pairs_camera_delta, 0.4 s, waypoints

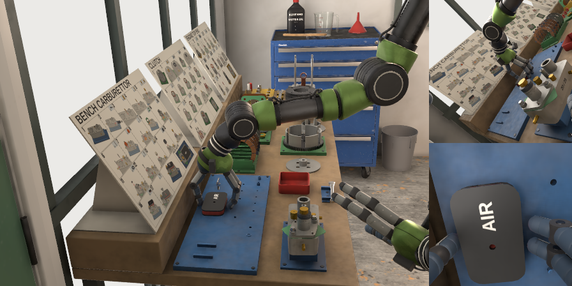R 8 152 1215, 6 93 37, 98 1 -19, 63, tips 0 -46 146, 12 35 147, -12 33 147. L 261 127 842, -57 -33 75, 55 53 64, 126, tips 0 75 145, 12 -74 147, -12 -74 147. Base. Camera 608, -6 -93 -37

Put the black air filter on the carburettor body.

R: position x=+0 y=+0 z=+0 rotation rx=-0.2 ry=+0.2 rz=+0.0 grip=-7 thumb thumb_x=+0 thumb_y=+0 thumb_z=+0 index index_x=+0 index_y=-8 index_z=+0 middle middle_x=+0 middle_y=-8 middle_z=+0 | L: position x=+0 y=+0 z=-1 rotation rx=-0.3 ry=+0.2 rz=-0.2 | base forward=+0 left=+0 turn_left=+0.0
